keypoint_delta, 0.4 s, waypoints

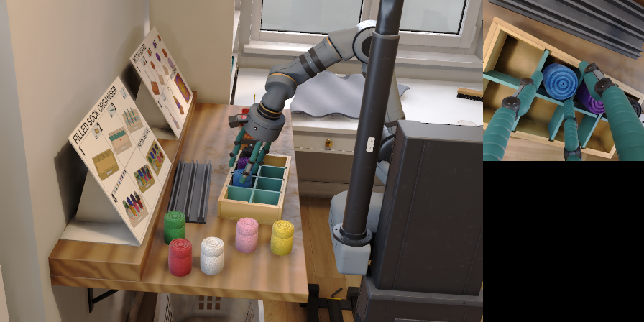R 47 747 1443, -28 95 16, -83 -32 45, 64. Base. Camera 839, 2 45 89, 100 -6 0

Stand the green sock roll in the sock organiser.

R470449460505502497484496488 B500500500
